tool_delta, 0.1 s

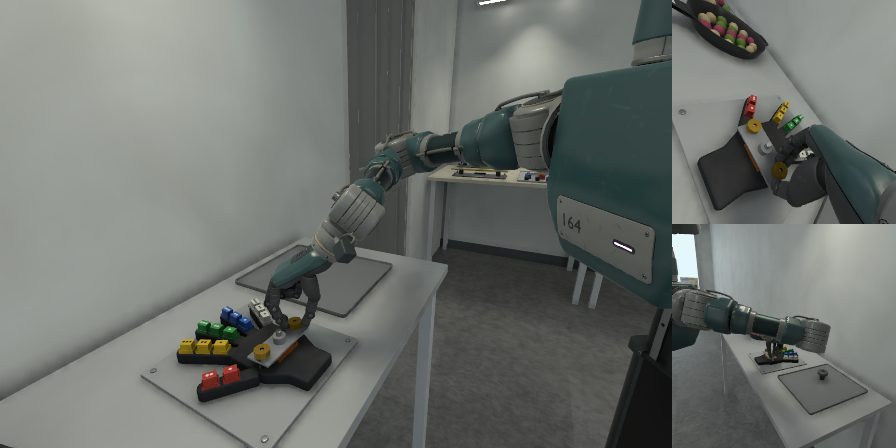R -84 341 498, -4 100 0, -100 -4 2, 22, tips 15 28 125, 24 64 126, 6 67 125, -10 40 66, -22 39 60. Base. Camera 407, -1 31 95, 100 3 0

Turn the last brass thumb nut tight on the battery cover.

R500501500500500500496t500499500i500496500m500494500r500500500l500500500 B500500500
